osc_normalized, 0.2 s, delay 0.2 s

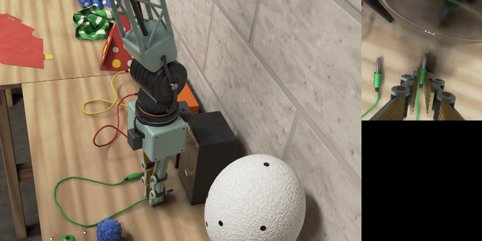R 736 237 31, 3 1 -100, 20 -98 0, 12. Camera 464 -554 912, 29 73 -62, 95 -31 9

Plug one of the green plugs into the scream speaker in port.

[0.070, 0.041, 0.030, -0.006, 0.007, -0.108, 1.00]
